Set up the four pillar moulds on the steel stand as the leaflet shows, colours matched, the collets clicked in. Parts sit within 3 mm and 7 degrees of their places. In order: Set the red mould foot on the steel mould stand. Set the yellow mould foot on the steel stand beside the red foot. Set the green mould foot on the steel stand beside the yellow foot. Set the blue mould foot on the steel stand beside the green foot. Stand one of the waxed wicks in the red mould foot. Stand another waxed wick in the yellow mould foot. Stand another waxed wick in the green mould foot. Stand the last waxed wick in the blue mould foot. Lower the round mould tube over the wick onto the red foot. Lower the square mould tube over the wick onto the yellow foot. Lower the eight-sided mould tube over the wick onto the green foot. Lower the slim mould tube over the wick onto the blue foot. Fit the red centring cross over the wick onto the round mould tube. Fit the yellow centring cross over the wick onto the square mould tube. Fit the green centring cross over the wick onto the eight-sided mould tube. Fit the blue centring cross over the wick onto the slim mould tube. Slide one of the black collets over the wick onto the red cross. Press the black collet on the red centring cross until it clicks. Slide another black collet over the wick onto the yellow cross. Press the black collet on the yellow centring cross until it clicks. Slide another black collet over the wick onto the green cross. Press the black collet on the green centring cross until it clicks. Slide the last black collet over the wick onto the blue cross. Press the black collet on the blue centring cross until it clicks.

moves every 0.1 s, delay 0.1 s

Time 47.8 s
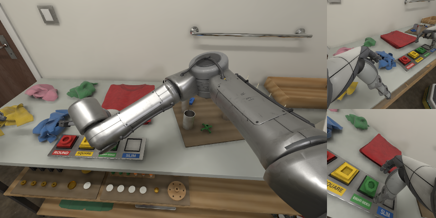C540 R453612350500600503506497600085t510500634i526602635m507601636r489544571e538545344 L347594336548587485470500405104t509510633i525388635m507387635r489387631e355572246 E485540

R548482521499504500500e546489504
R550487523499505499500e545489501
R550490524500505499500
R549492525500505500500
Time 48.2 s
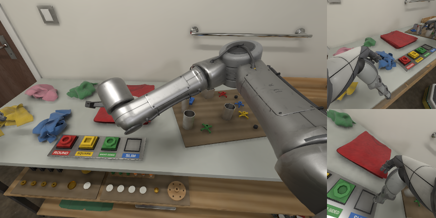C540 R472603359500600502512498599085t510500634i526602635m507601636r489544571e557538346 L347594336548587486470500405104t509510633i525388635m507387635r489387631e354572246 E485540

R548492526500506500500
R547492529500506499500e538492493
R545492531500506499500e535492492
R543491533500506500500e532494491
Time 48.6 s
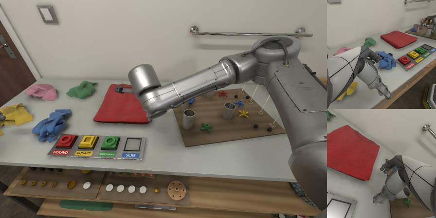C540 R493600371500600502520498598085t510500634i526602635m507601636r489544571e577535343 L347593336548587486470500405104t509510633i525388635m507387635r489387631e354572246 E485540

R542492535500506500500e528496491
R540492538501506500500e522497492
R538491539501506500500e518497493
R537492541501506500500e515499494
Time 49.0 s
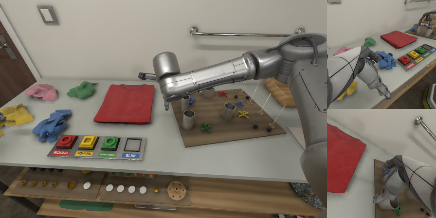C540 R510597386500600502528498596085t510500634i526602635m507601636r489544571e590533339 L347594336548587486470500405104t509510633i525388635m507387635r489387631e354572246 E485540

R535493542501506500500e509499496
R534497543501505500500
R533502543501504500500
R531511540500504500500
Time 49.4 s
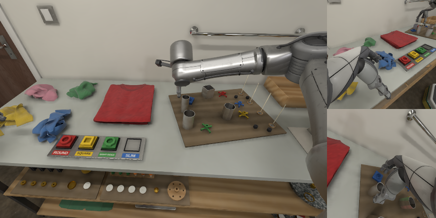C540 R525594405500600502536498593085t510500634i526602635m507601636r489544571e595532337 L347594336548587486470500404104t509510633i525388635m507387635r489387631e354572246 E485540

R526521534501504500500
R519530525501503500500
R512536516
R507532508e494519504
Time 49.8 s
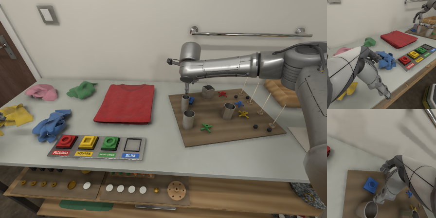C540 R536603420500600501541499591085t510500634i526602635m507601636r489544571e595538338 L347594336548587486470500404104t509510633i525388635m507387635r489387631e354572246 E485540

R503522502e494510503
R501511499e496507502
R500504498501501500500e496506502
Re495501502
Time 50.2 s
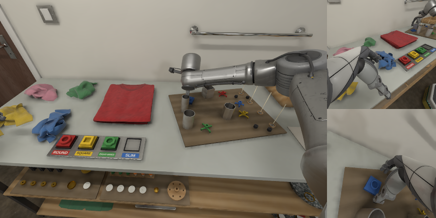C540 R538613422501600501541499591085t510500634i526602635m507601636r489544571e594543338 L347594336548587485470500404104t509510633i525388635m507387635r489387631e354572246 E485540

hold
hold
hold
hold
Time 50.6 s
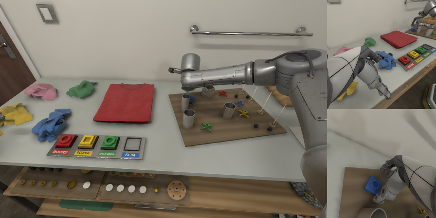C540 R538612422501600502542498591085t510500634i526602635m507601636r489544571e593542338 L347593336548587486470500404104t509510633i525388635m507387635r489387631e354571246 E485540

R501500499
hold
R500500499
hold
hold
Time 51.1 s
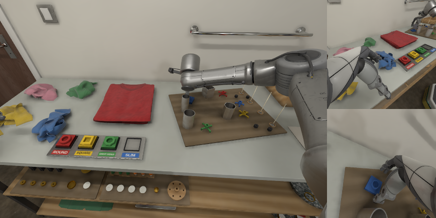C540 R538612422501600502542498591085t510500634i526602635m507601636r489544571e593542339 L347593336548587485470500404104t509510633i525388635m507387635r489387631e354572246 E485540

hold
R502510499t500502500i500497500m500497500
R502520499500499500500t501505500i500493500m500493500
R502523499t501509500i500490500m500490500
R501520499t502510500i500489500m500490500
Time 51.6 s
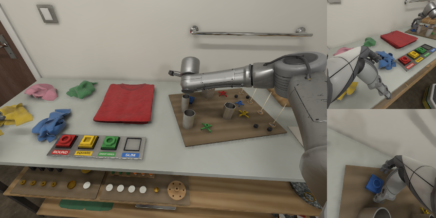C540 R538617422501600502542498591080t511502634i526598635m507598636r489544571e593545339 L347593336548587486470500404104t509510633i525388635m507387635r489387631e354572246 E485540

R501511499t502510500i500489500m500490500
R501503499t502510500i500490500m500489500
Rt502510500i500495500m500494500
Rt500499500i499500500m500499500
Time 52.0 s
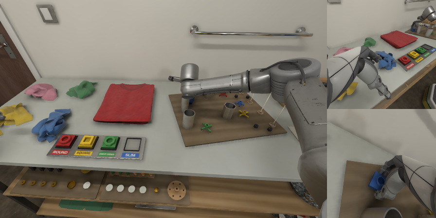C540 R538622422501600502541498591055t513514634i526585636m507585636r489544571e593548339 L347593336548587485470500405104t509510633i525388635m507387635r489387631e354572246 E485540

Rt500504500i499498500m500498499r500500499
Rt500510499i499494499m499495498r500500497
Rt501514498i500493499m499494498
Rt500513498r500500497
R501498499t501515498i500492499m500492499r500500497
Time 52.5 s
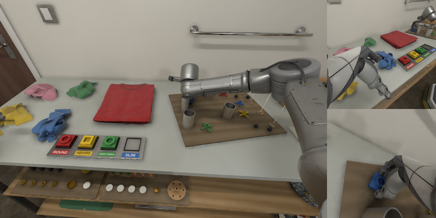C540 R538622422501600502541498591052t513515634i525583635m507583635r489544568e593548339 L347593336548587485470500404104t509510633i525388635m507387635r489387631e354572246 E485540

R501491499t500515498r500500497
R501481499t500515498r500501497
R499468498t500515498i499492499m500492498r500501497
R495457495500499500500t500515498r500501497e499478500
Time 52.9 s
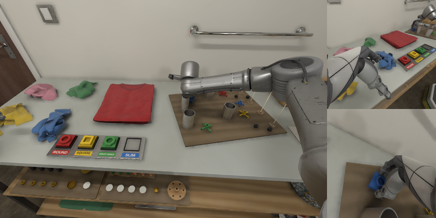C540 R538619422501600502541498591051t513515634i526583635m507583636r489544565e593547339 L347593336548587485470500405104t509510633i525388635m507387635r489387631e354572246 E485540

R486453490500498500500t500515498r500501497e495474501
R479457485500497500500t500515498
R470468480500496500500t500515498r500501498
R462478476500495500500t500515498r500501499
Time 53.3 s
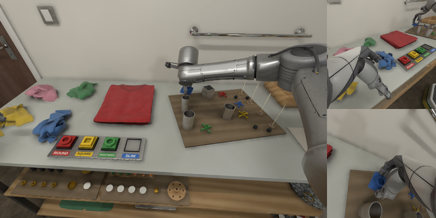C540 R533602418501600502539498592051t513515634i526583635m507583635r489546561e593538338 L347594336548587485470500405104t509510633i525388635m507387635r489387631e354572246 E485540

R457490472499495500500t500515498e479495507
R455498470499495500500t500515498e476499508
R456503468500494500500t500515498e476502508
R458505465500493500500t500515498e477503507
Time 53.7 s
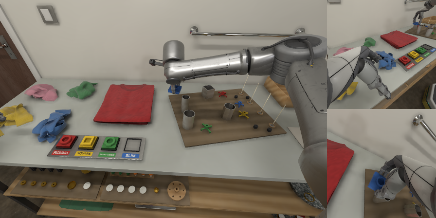C540 R514596407501600502532498595051t513515634i526583635m507583635r489546560e586535341 L347594336548587485470500405104t509510633i525388635m507387635r489387631e354572246 E485540

R460505463499493501500t500515498e479503506
R463505461499494501500t500515498e477505506
R465505458500494500500t500515498e479503505
R468505455500493500500t500515498e477505505
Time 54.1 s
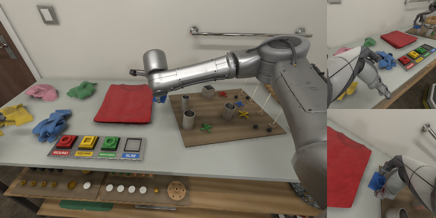C540 R497599392500600502523498597051t513515634i526583635m507583635r489547560e578536343 L347594336548587485470500405104t509510633i525388635m507387635r489387631e354572246 E485540

R471505454499493500500t500515498e479504504
R474506452499494500500t500515498e479504504
R476508451499494500500t500515498e476505503
R478509451499495500500t500515498
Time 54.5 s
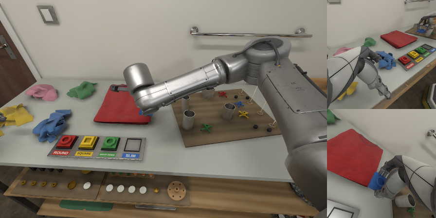C540 R483602372500600503513497599051t513515634i526583635m507583635r489547560e569537345 L347594336548587485470500405104t509510633i525388635m507387635r489387631e354572246 E485540

R480515452499495500500t500515498
R481520456499495501500t500515498
R485528466t499515498
R491531478500498500500t499515498e480522501
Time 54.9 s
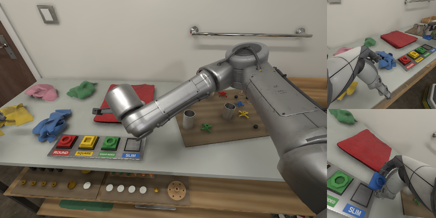C540 R474608352500600502505498600051t513515634i526583635m507583635r489547560e558542346 L347594336548587486470500405104t509510633i525388635m507387635r489387631e355572246 E485540

R496525488t499515498e488517500
R500515495t499515498e494510500
R501507498t499515498
Rt499515498
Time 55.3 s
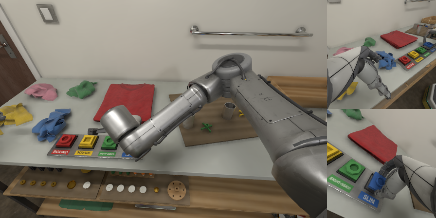C540 R471618346500600502504498600051t513515634i526583635m507583635r489547560e553548346 L347593336548587485470500404104t509510633i525388635m507387635r489387631e355572246 E485540

Rt499515498
Rt499515498
Rt499515498
Rt499515498
R501498500t499515498
R501498501t499515498
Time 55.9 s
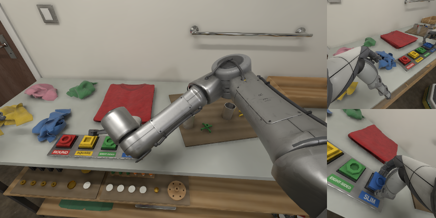C540 R471619346500600502504498600051t513515634i526583635m507583635r489547560e553549346 L347593336548587485470500405104t509510633i525388635m507387635r489387631e354572246 E485540

Rt499515498
Rt499515498
Rt499515498
Rt499515498
R502501499t499515498
R502506499500501500500t499515498
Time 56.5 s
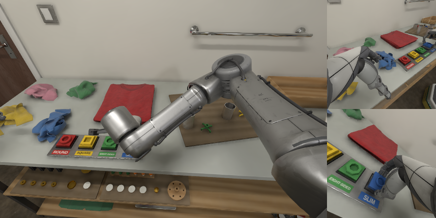C540 R471618346500600502504498600051t513515634i526583635m507583635r489547560e553549346 L347593336548587485470500405104t509510633i525388635m507387635r489387631e354572246 E485540

R501509499t499515498
R501509500499501499500t499515498
R501506500t499515498
Rt499515498
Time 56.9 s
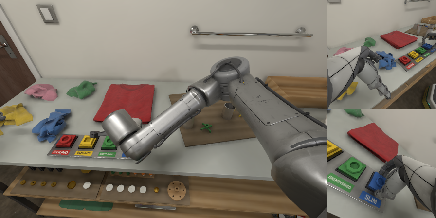C540 R471622346501600502505498600051t513515634i526583635m507583635r489547560e552551346 L347593336548587485470500404104t509510633i525388635m507387635r489387631e354572246 E485540

Rt498515498
Rt498515498
Rt498515498
R501499499t499508499i500496499m500496499
Rt500501500i500500501m500499500
Rt500499500i500501500m500501500
Ri500501500m500501500
Rt500499500m500501500
Ri500501500m500501500
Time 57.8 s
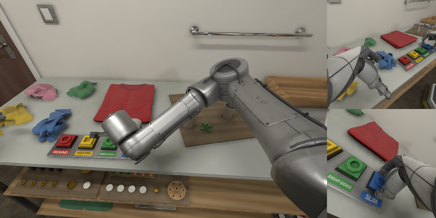C540 R471623346501600501505499600055t512513634i526584635m507585636r489547560e552552346 L347593336548587485470500405104t509510633i525388635m507387635r489387631e354572246 E485540

Rt499495500i500505500m500505500
Rt499494500i500509500m500509500r500498505
Rr500497507
Rt500499500r500498508
Rr500499506
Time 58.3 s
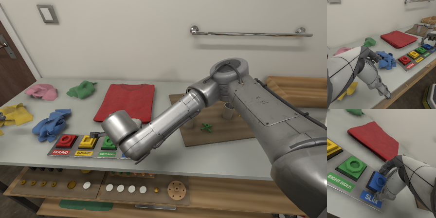C540 R471623346501600501505499600069t512508634i526593635m507593636r489544566e552552346 L347593336548587485470500405104t509510633i525388635m507387635r489387631e354572246 E485540

hold
R501495499r500500502
R501488499
R501480499r500500501
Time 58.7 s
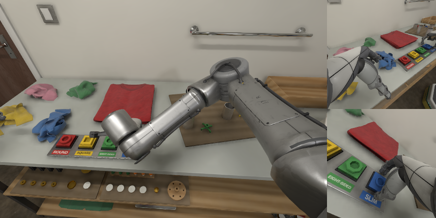C540 R471621346501600501505499600069t512508634i526593635m507594635r489543570e552551346 L347593336548587485470500405104t509510633i525388635m507387635r489387631e354572246 E485540

R501474500
R501474500e502482501
R501481499
R501490499
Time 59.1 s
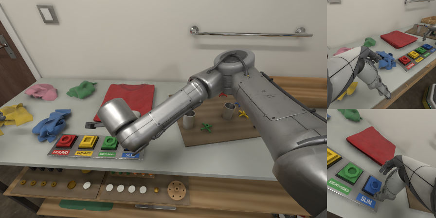C540 R471612346500600501505499600069t512508634i526593635m507594635r489543571e553545346 L347593336548587485470500405104t509510633i525388635m507387635r489387631e354572246 E485540

hold
hold
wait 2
Ri499501500m499499500
Rt499496501i497506501m499486496
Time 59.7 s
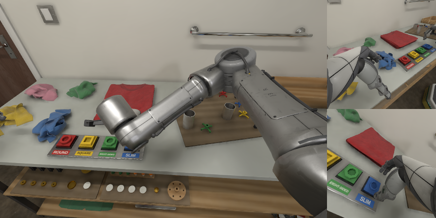C540 R471610346501600501505499600069t512508634i526593635m507594635r489543571e553544346 L347593336548587485470500405104t509510633i525388635m507387635r489387631e354572246 E485540

Rt498489501i494512501m498464478
Rt498485499i493515499m499458458
Rt498487498i494512498m501471456
Ri496506498
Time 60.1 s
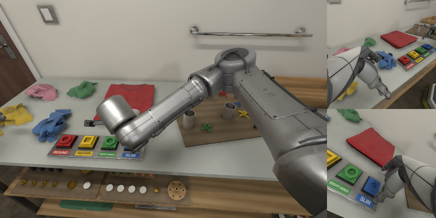C540 R471610346501600501505499600068t510496634i519608636m505552603r489543571e553544346 L347593336548587485470500405104t509510633i525388635m507387635r489387631e354572246 E485540

Rm501497489
Rm500500494
Rm500501495
R503495500t501505501i500498501
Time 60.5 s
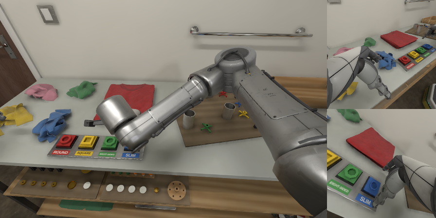C540 R471610346501600501505499600072t509490633i516610635m507547582r489543571e553544346 L347593336548587485470500405104t509510633i525388635m507387635r489387631e354572246 E485540

R506488501t501509501i500494501m500500499
R516482506t502511500i500491500
R529479513t502510500i500490500
R541481518t502509500i500491499e544484496
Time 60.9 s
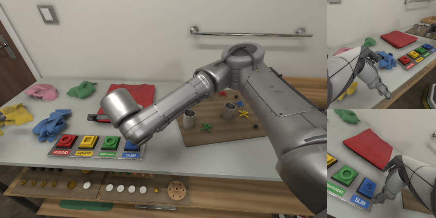C540 R476605348501600501505499600057t510501634i516601636m507547580r489543571e557541346 L347594336548587486470500405104t509510633i525388635m507387635r489387631e355572246 E485540

R548485521501500500500t502509500i500491500e551487493
R550488522501499500500t502510500i500490500e554489489
R551491522t502511500i500490500e555491485
R551492522500499500500t502510500i500489500
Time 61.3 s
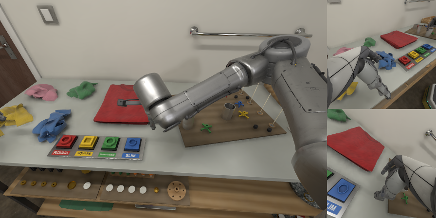C540 R495599358500600502504498600039t512512634i516589636m507547580r489543571e579535343 L347594336548587485470500405104t509510633i525388635m507387635r489387631e354572246 E485540

R551494523t502509500i500489500
R552495523501499500500t501508500i500489500
R552496523t501507500i500489500e547494474
R551495523t501508500i500494499e541492473
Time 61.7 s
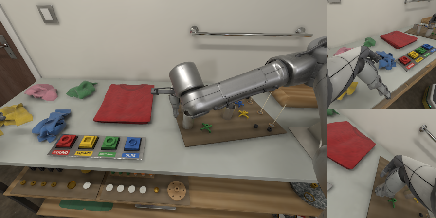C540 R517597368500600503502497600021t514524634i516575636m507547580r489543571e602533333 L347593336548587486470500405104t509510633i525388635m507387635r489387631e354572246 E485540

R551495523501499500500t501509500i500494499e539494471
R552496522t500501500i500495499e536496470
R552496523501499501500t500499500i499500500e531494470
R551495523t500501500i500499500
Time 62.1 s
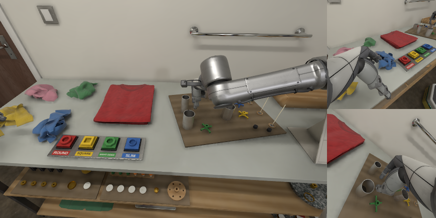C540 R539596378500600503501497600011t515530634i517568635m507547580r489543571e620530320 L347594336548587486470500405104t509510633i525388635m507387635r489387631e354572246 E485540

R552495523501499500500t500502500
R552495523t501507499i501494499m500500498r500500499
R551496523501499500500t501502500i500500501m500500501r501500500
R551496522t500503500i500499500m500500501
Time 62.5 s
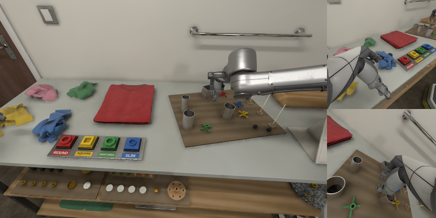C540 R561594388500600504500496600007t516533634i517565635m507547579r489543571e631528308 L347594336548587486470500404104t509510633i525388635m507387635r489387631e354572246 E485540

R551495522501499500500t500507498i500494498m500500498r500500498
R550495522t499500500i500499500m500500499r499500500
R551495523502500500500i499503501m500500501r500500501e505497491
R551495523502500500500m500500502e503497494
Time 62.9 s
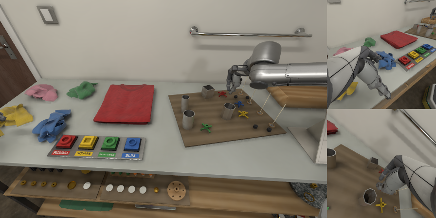C540 R582593398500600504498496600003t516536633i517564635m507547579r489543570e636526300 L347594336548587486470500404104t509510633i525388635m507387635r489387631e354572246 E485540

R551495522501499500500e501498498
R550496522i500501500e499500501
R551495523e497501505
R549495522501500500500
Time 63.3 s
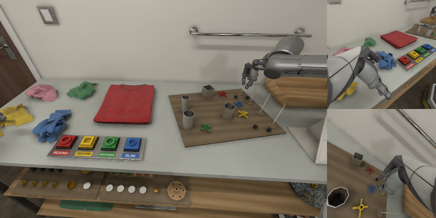C540 R604591409499600505497495600007t516534634i517567635m507547581r490543571e637525298 L347594336548587486470500404104t509510633i525388635m507387635r489387631e354572246 E485540

R545495520
R537496516501499499500
R526497511
R515498506
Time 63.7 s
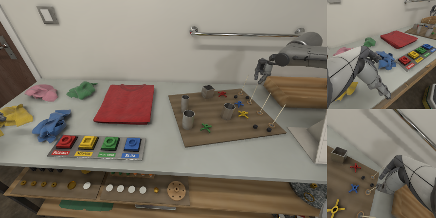C540 R622590417499600506496494600007t516534634i517567635m507547581r490543571e635526301 L347594336548587485470500404104t509510633i525388635m507387635r489387631e354572246 E485540

hold
hold
hold
R500499499
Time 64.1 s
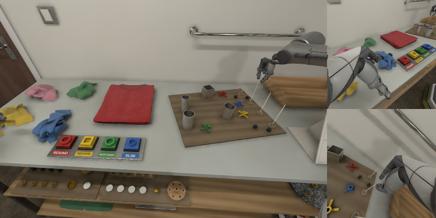C540 R625589418499600506496494600007t516534634i517567635m507547581r490543571e635527302 L347594336548587485470500405104t509510633i525388635m507387635r489387631e354572246 E485540

R500502499
R500508500
R500514500
R500518499
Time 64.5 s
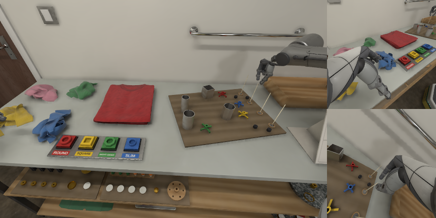C540 R625592418499600506496494600007t516534634i517567635m507547581r490543571e635528303 L347594336548587485470500404104t509510633i525388635m507387635r489387631e354572246 E485540

R500518498
R500512499
R500506499
hold
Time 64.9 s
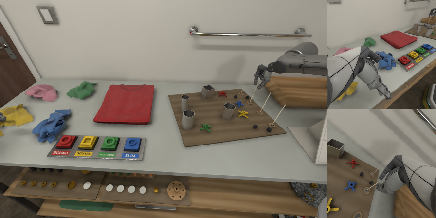C540 R625599418499600506496494600007t516534634i517567635m507547581r490543571e634530303 L347594336548587485470500405104t509510633i525388635m507387635r489387631e354572246 E485540

hold
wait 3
R499499499
R498499498
hold
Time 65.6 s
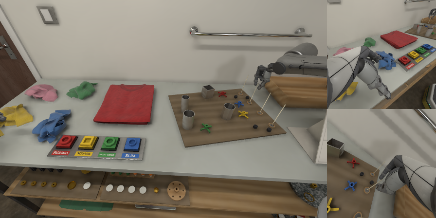C540 R625599418499600506496494600007t516534634i517567635m507547581r490543571e634530304 L347594336548587485470500404104t509510633i525388635m507387635r489387631e354572246 E485540

R500498499
hold
R500499499
R501500499
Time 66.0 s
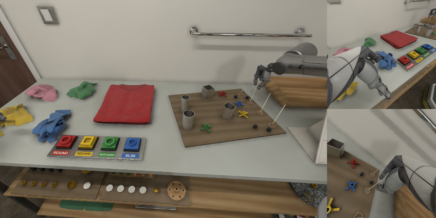C540 R624599418499600506496494600007t516534634i517567635m507547581r490543571e634530304 L347594336548587485470500405104t509510633i525388635m507387635r489387631e354572246 E485540

R502500499
R501500499
hold
hold
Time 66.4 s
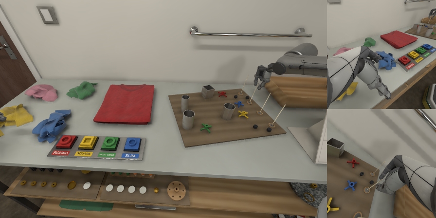C540 R625599418499600506496494600007t516534634i517567635m507547581r490543571e634530304 L347594336548587485470500405104t509510633i525388635m507387635r489387631e354572246 E485540

hold
Rt500503500i500497500
Rt500504500i500495500
Rt501504500
Rt501504500i501495500
Ri501495500
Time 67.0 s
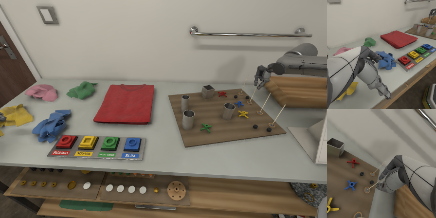C540 R625599418499600506496494600002t516537634i517563636m507547581r490543571e634530304 L347594336548587485470500405104t509510633i525388635m507387635r489387631e354572246 E485540

Rt501503500i501495500
Rt500503500i500495500
Rt500503501i500496500
Rt500502500
